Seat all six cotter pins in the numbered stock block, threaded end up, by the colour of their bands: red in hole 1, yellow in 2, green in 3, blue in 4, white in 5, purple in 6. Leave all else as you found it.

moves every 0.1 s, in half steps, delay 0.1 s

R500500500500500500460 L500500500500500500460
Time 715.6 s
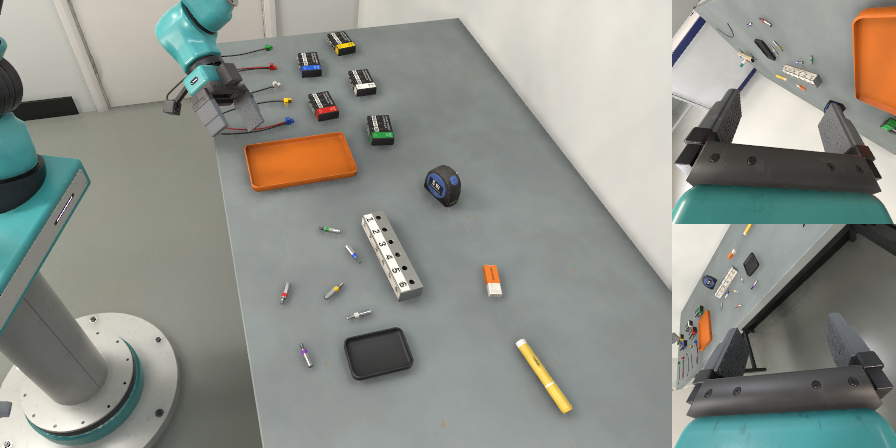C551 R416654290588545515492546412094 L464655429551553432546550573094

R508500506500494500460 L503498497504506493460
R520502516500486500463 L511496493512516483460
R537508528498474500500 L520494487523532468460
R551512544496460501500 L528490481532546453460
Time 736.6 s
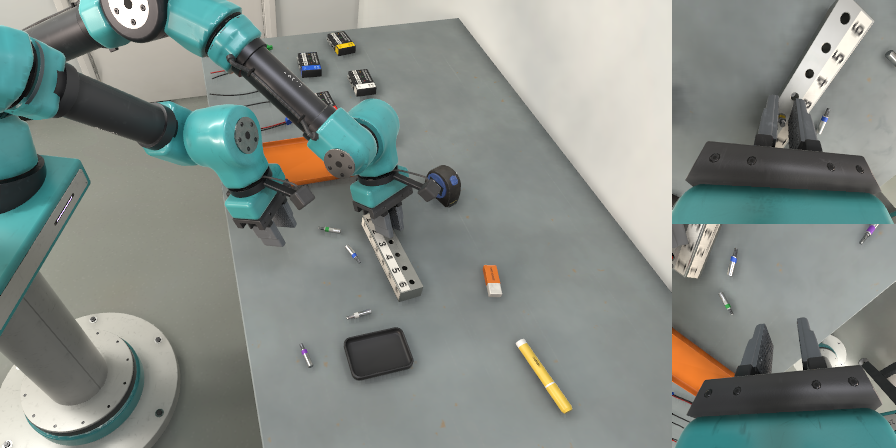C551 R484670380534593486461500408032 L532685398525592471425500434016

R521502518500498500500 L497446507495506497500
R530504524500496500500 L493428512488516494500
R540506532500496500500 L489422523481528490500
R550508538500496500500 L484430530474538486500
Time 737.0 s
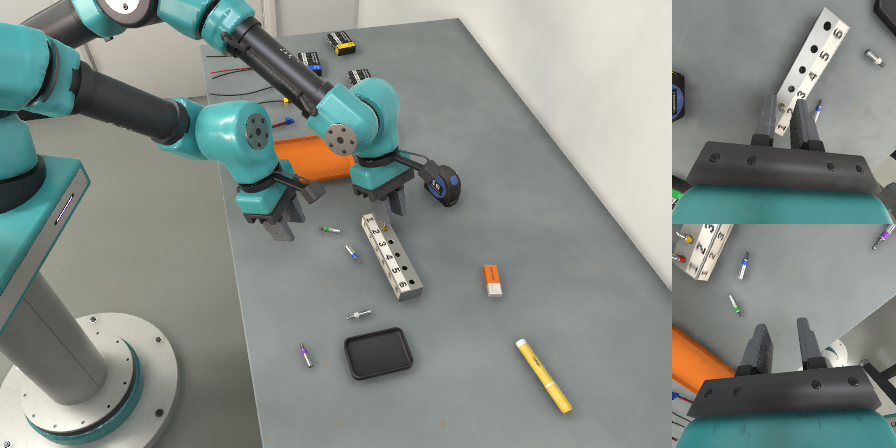C551 R489671384534593487463500407032 L532674399526590466421499438020

R553512543500496500500 L482436537469544481500
R556514545500496500500 L480440538466544477500
R555522543500496498500 L480446538465542475500
R550528538500496498500 L480448538465542473500
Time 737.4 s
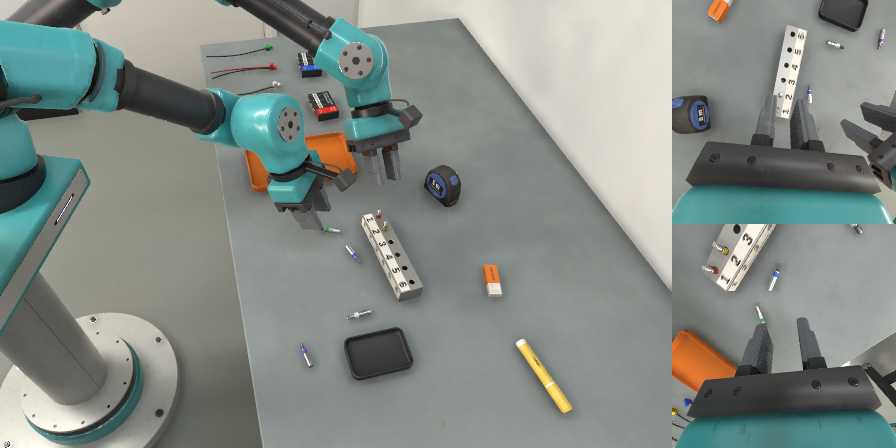C551 R501673392534593488466500406032 L528660406523576440406501465020

R537534528500496500500 L480450538465538471500
R525538521 L482454537466534469500
R512534509 L486464530474526475500
R505526503 L491476523479518482500
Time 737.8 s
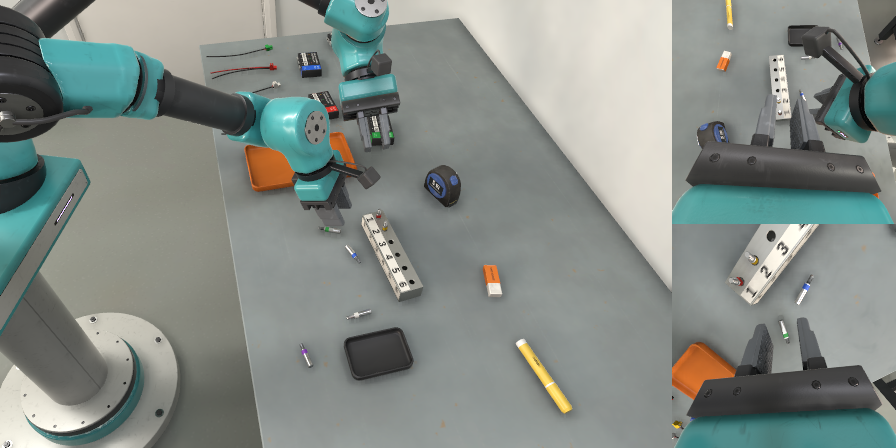C551 R509681399534593488468500405032 L524649414518553417402517490020

R502514500 L493488512487510489500
hold
hold
hold
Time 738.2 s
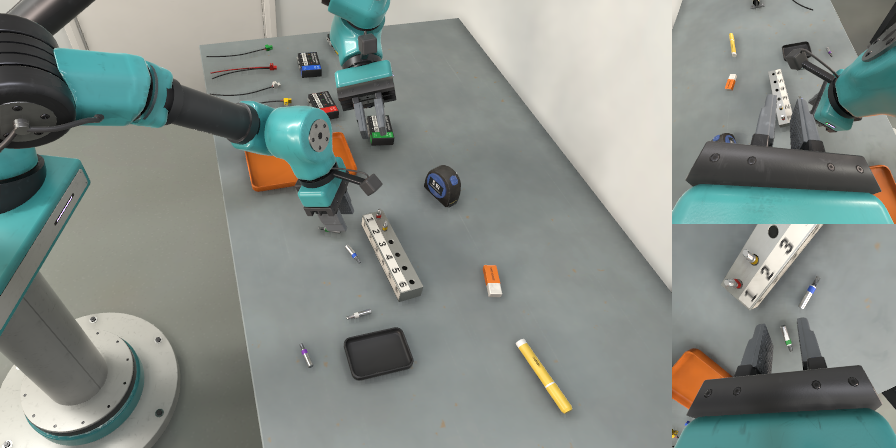C551 R510684399534593488468500405032 L522645417515543411403525496020

R500508502500494500488 L500500500
R501518504500488500500
R501530504500482498500
R503536505500480498500
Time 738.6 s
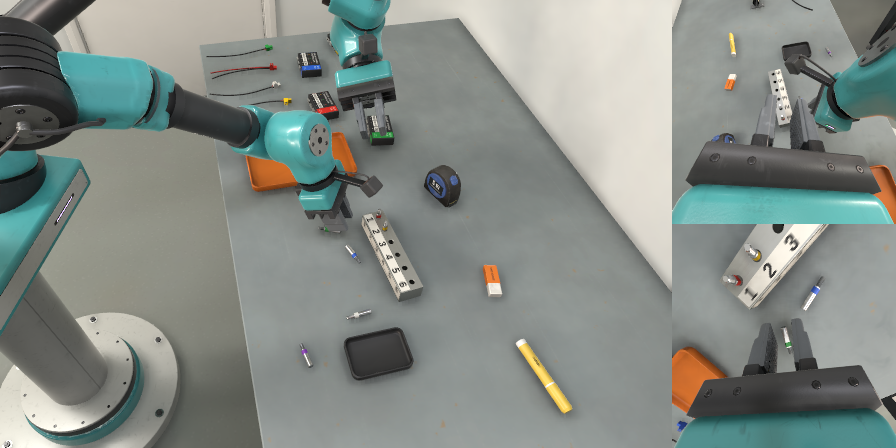C551 R510687400535593491474500403020 L522645417515543411403525496020

R503532503500488500500
R500522500500496500480
hold
R500504500
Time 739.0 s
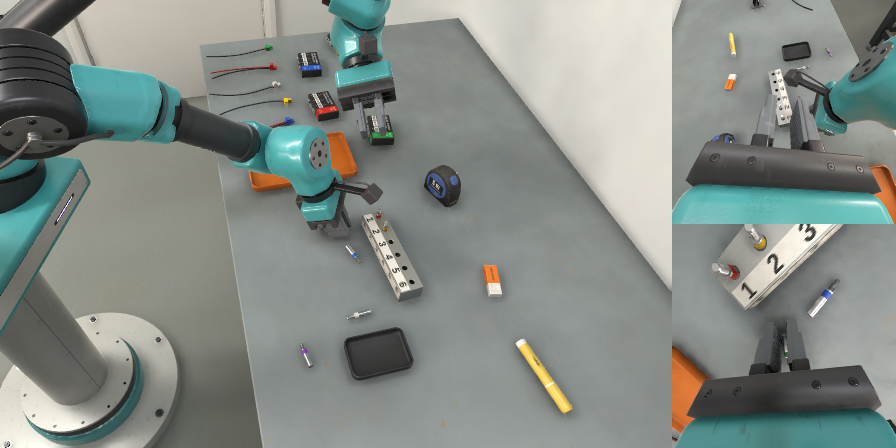C551 R510693400536593493482500402009 L522645417515543411403525496020

hold
R500498500
R500482500
R500460498502504500500
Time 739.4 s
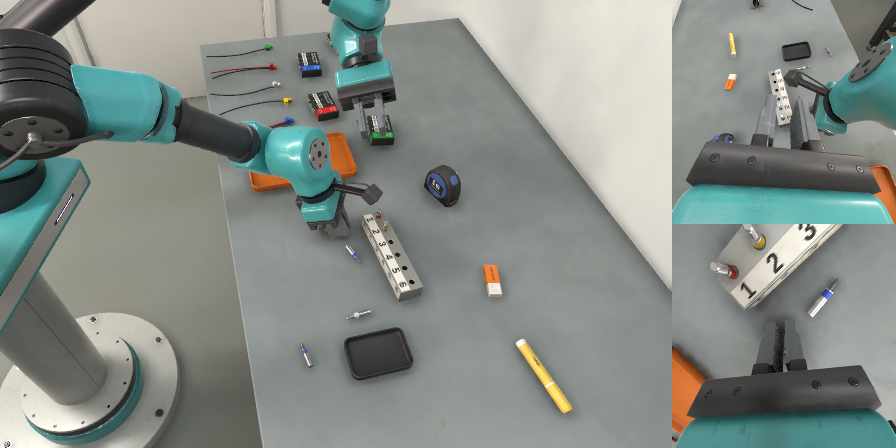C551 R510693400536593493482500402008 L522645417515543411403525496020

R501442487516520500500
R505432476531536503500
R506438466544550504500
R505446462551560507500 L500500498
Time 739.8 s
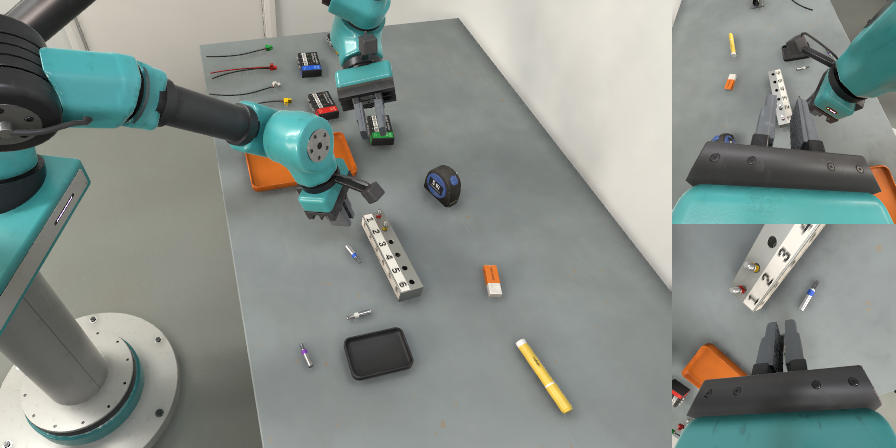C551 R511680397535594502463516408008 L522645417515543411403525496020

R507452457554564512500 L492496483500504500500
R507460461551562517500 L482492465500508500500
R507462457553564523500 L469488437500512500500
R505464460551562525500 L461490419500516500500
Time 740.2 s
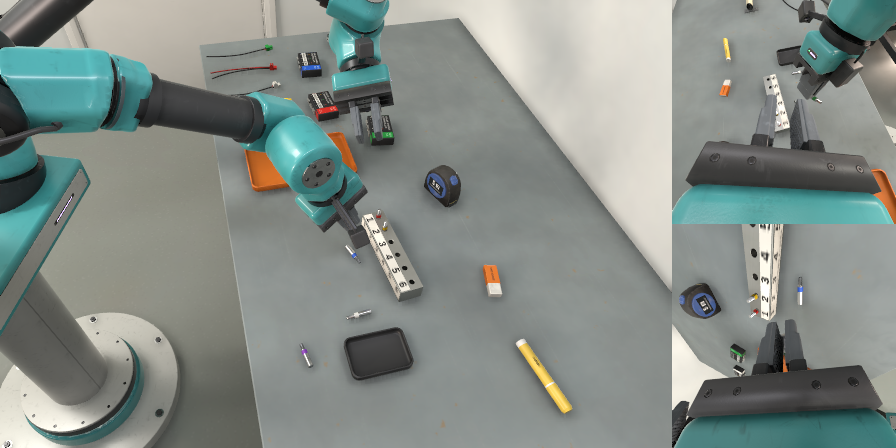C551 R512670388532592522424539449008 L520644412511543411403525500020

R507468459550560527500 L462502406500518500500
R506472464546554528500 L471516410500514500500
R503478470535540525500 L484524432500508500500
R502486481523526519500 L494524458
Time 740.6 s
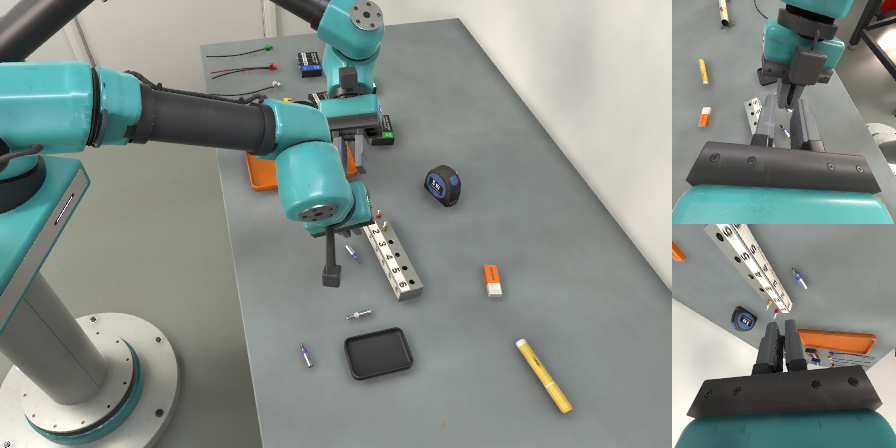C551 R513664381529587539406533496008 L513645394502543410404525510020

R502494491512512509500 L500516482
hold
R500500502500500500500 L500500502
hold
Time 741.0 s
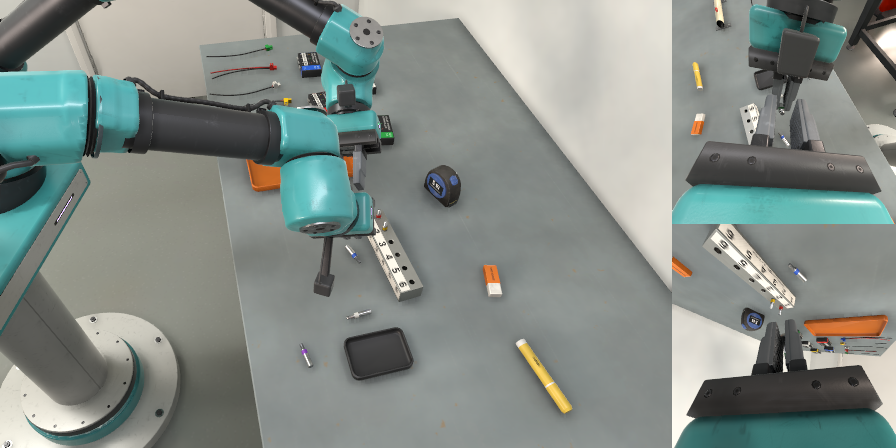C551 R513662378527585545404525511008 L512648389501543410404525511020

R500500500
hold
L501506496
L502514489502500500500
L502522483
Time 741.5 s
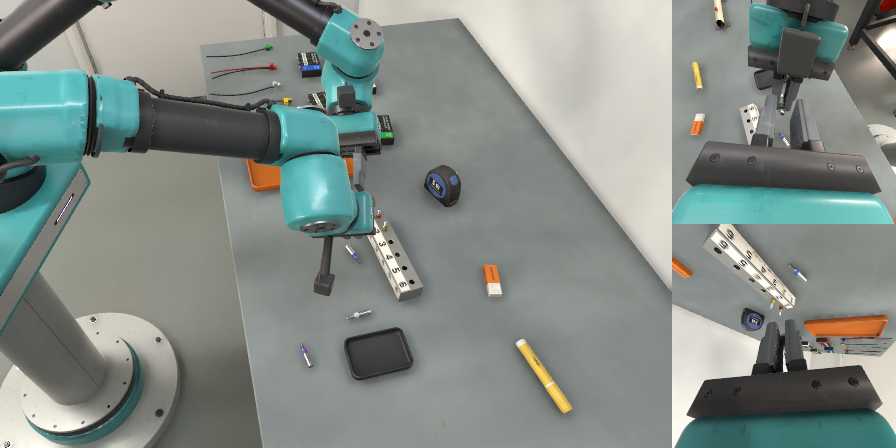C551 R513662378527585545404524511008 L512649388501543410404525511020

L503526479502498500500
L504524481
L503516485
L503508493
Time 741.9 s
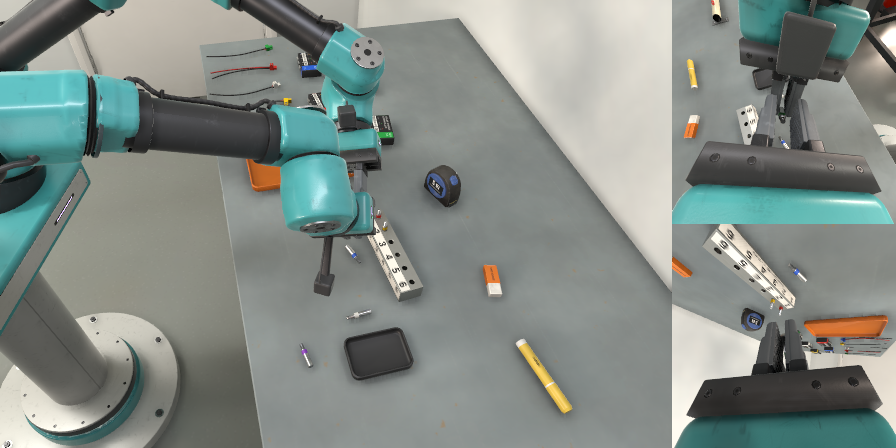C551 R513662378527585545404525511008 L513654384502545411404525510020

hold
hold
L500500500500500500480
hold
hold
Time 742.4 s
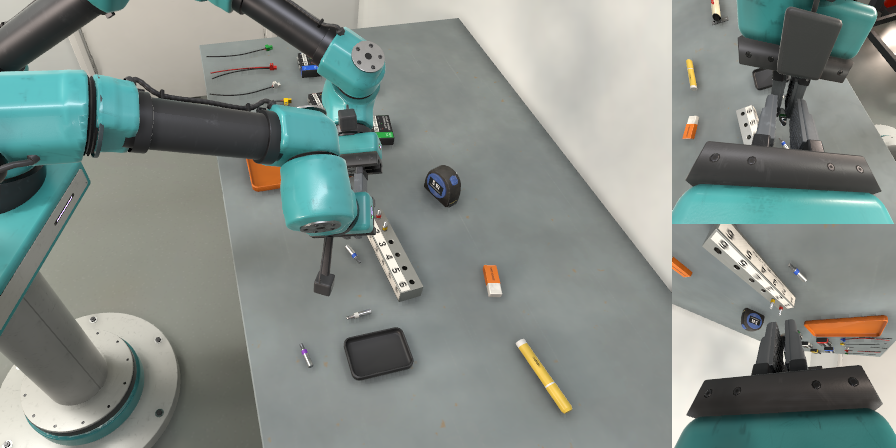C551 R513662378527585545404525511008 L513655384502545411404525510014

hold
L500500500
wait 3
R500500500500500500512
hold
hold
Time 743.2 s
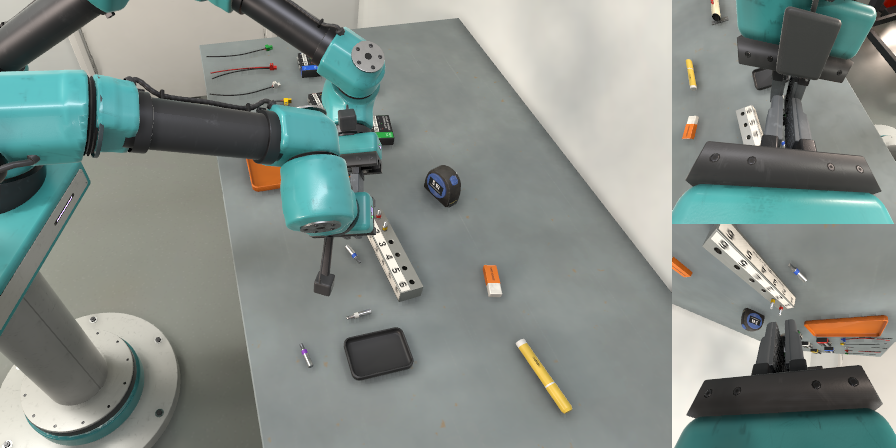C551 R513662378527585545404525511008 L513655384502545411404525510007

hold
R496494493500502502513 L499494504
R492484475501506504500 L497486513
R485480462501522514500 L503482520505496505500
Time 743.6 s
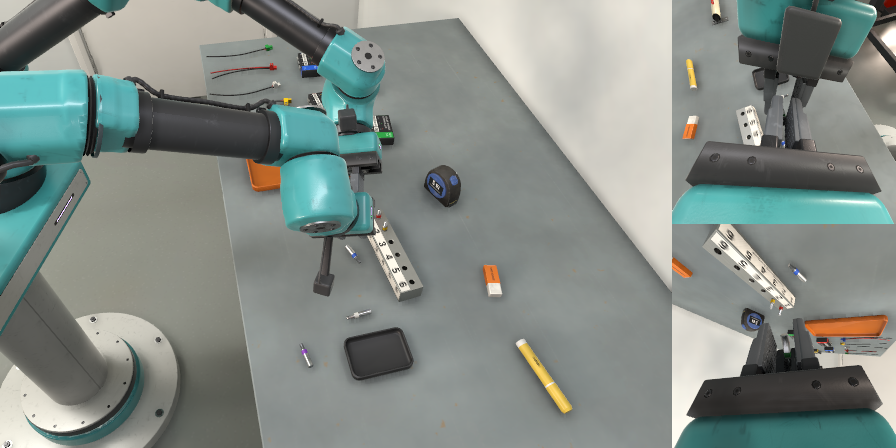C551 R513662378527585545404524512028 L513654384502545411404525510008

R478488458505550530500 L512484524513488513500
R474500459507570539500 L519492520521480518500
R477508462506578544500 L526504514527474520500
R478510468506580542500 L531514509530472522500
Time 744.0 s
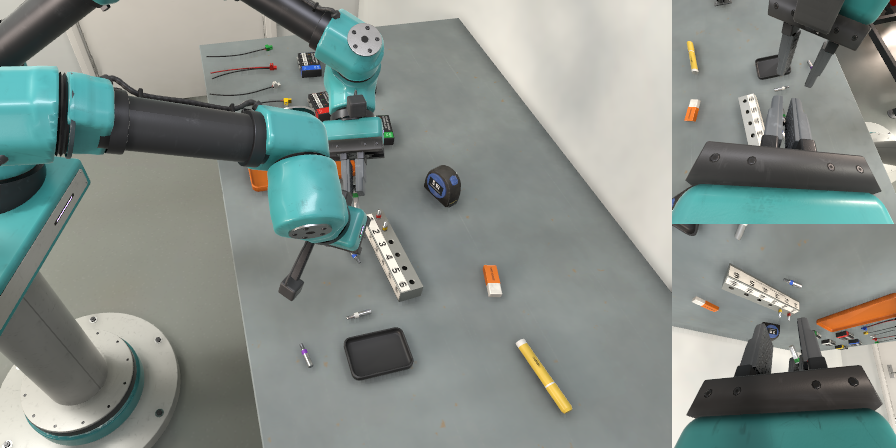C551 R509659369524589539410505544033 L515651389505553415401516504008

R477512472503582538500 L534520506529468520500
R478514474502584536500 L533524502529466518500
R478514476502584534500 L533524502527466518500
R480516476499586533500 L533528502526464516500
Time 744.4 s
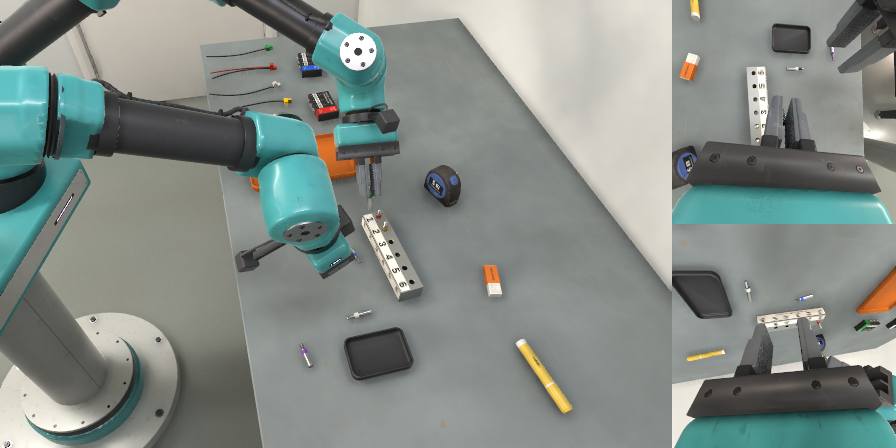C551 R504662363517594528455482588033 L522655390513571431401502483008

R480516476499586529500 L531532501526464514500
R479516478496586526500 L531534499526464513500
R479516478495588524500 L533540499525464511500
R481518480495588522500 L533544499522462507500
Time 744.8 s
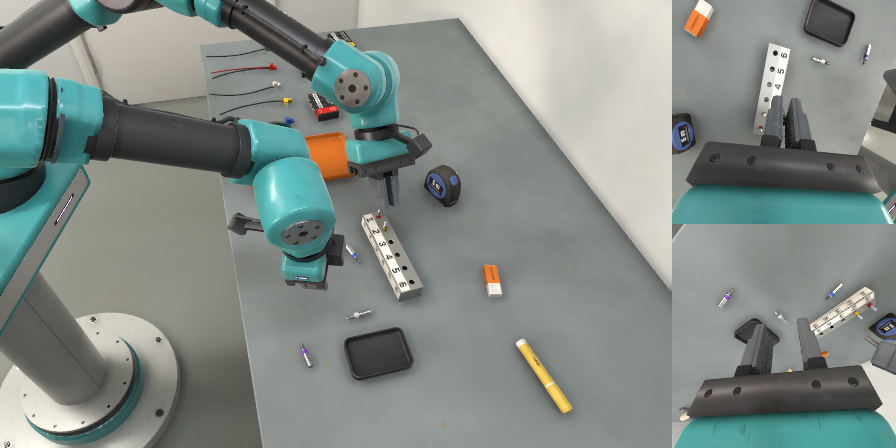C551 R499665357511598517522481596033 L529662391519585451409496458008

R480518478492588518500 L527552500518468506500
R479518480490590517500 L518558500514478505500
R482514484491580512500 L510554500509488502500
R487512489494558508500 L504540499504494499500
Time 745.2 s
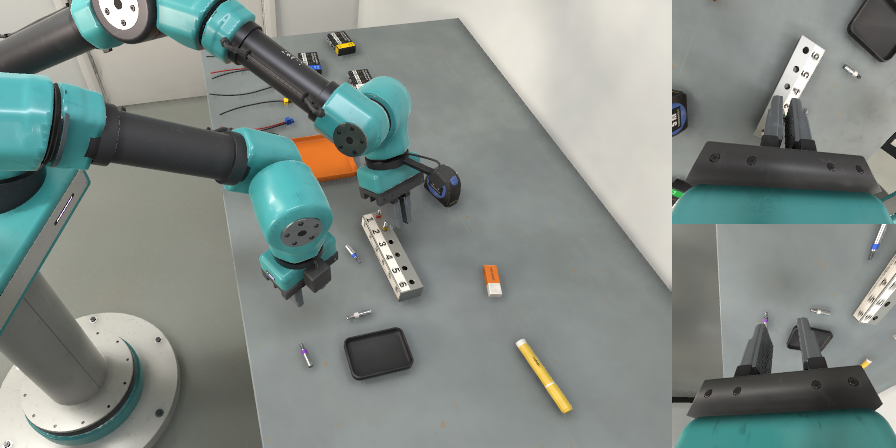C551 R494669353503600505579494561033 L534673391523592468421498438008

R492508492495536505500 L500526500
hold
R500500500500502500500
hold
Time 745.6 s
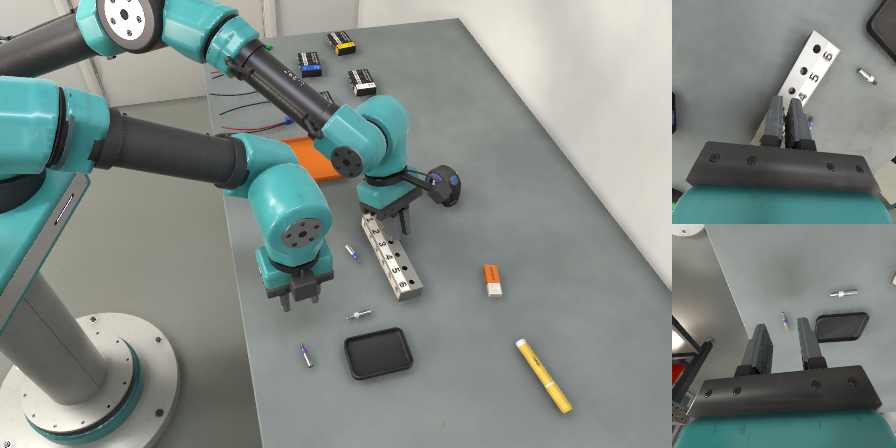C551 R492670351500600500594500535033 L535679391525592470423500436008

hold
L500502500
L500504498
L500508498
L500512500498500499500
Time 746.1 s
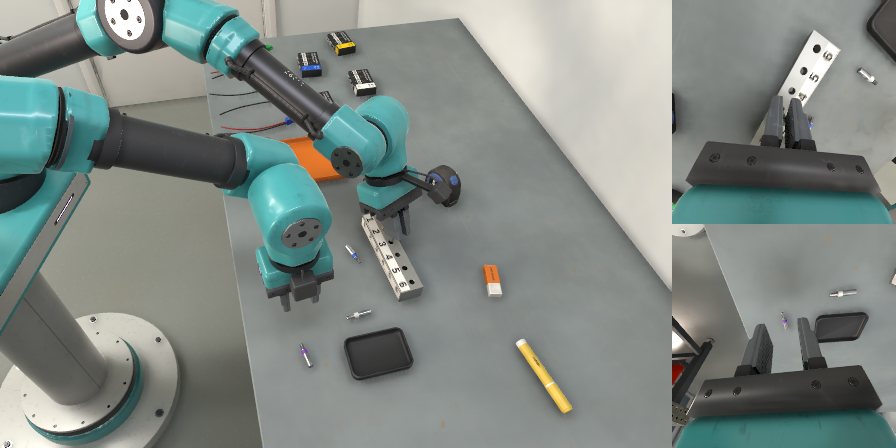C551 R492670351500600500594500535033 L535679391525592470423500436008

L500514502
L500516502500500500500
L500518500
L500516500
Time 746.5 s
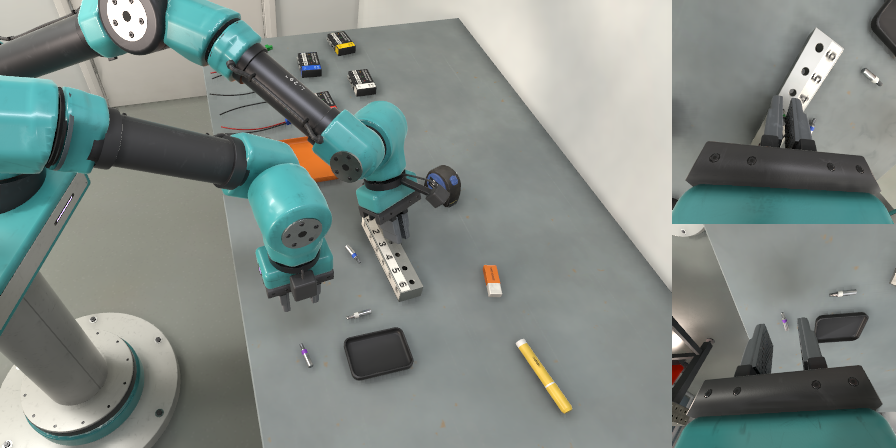C551 R492670351500600500594500535033 L535682391525592469423500436008

L500512500
L500510500
hold
hold
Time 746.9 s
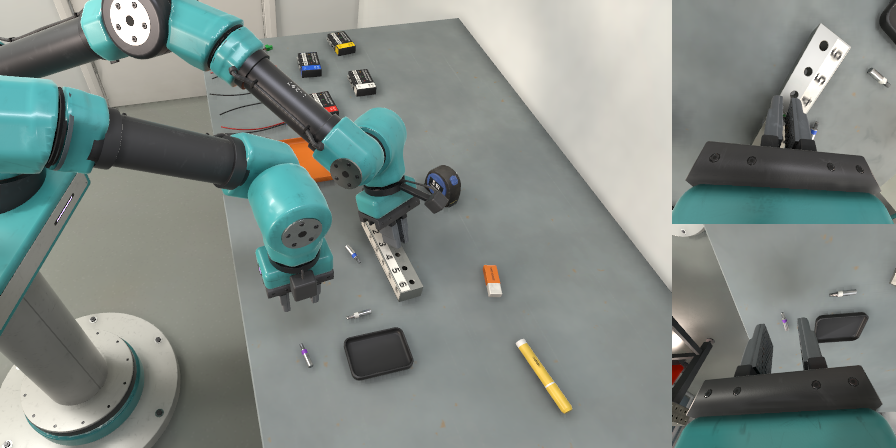C551 R492670351500600500594500535033 L535685391525592470423500436008

hold
L500500500500500500510
L500500500500500500508
hold
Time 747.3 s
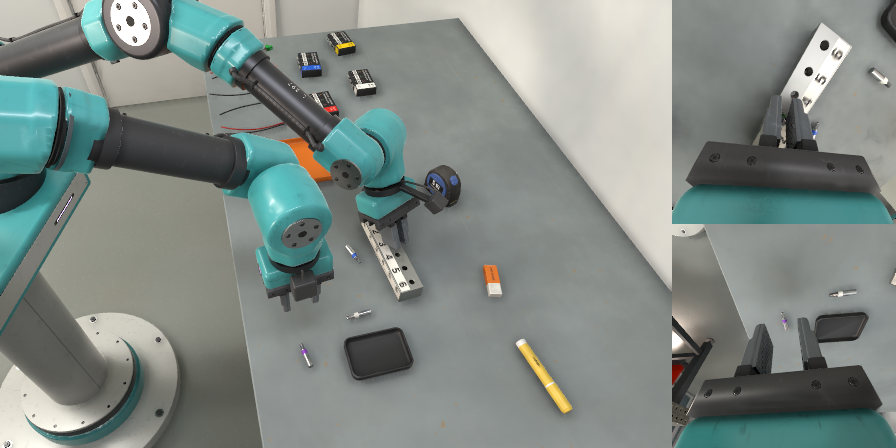C551 R492670351500600500594500535033 L535685391525592470423500436010

hold
L500490500
L500470500
R504500507 L497448507496506499504
